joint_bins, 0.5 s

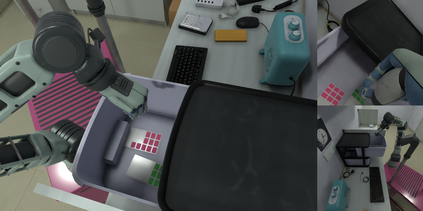R joints -120 -36 -30 104 141 -86 -138, 471 176 433, -8 -9 -99, 70 70 -12, 0, tips 13 32 103, 14 44 103, 5 37 62, -9 34 55, -18 33 50. Camera 758 140 910, -47 15 -87, 47 88 -10

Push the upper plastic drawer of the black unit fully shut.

146 105 165 150 114 131 143 0 127 121 131 127 135 131 128 128 128 128 128 128 128 128 128
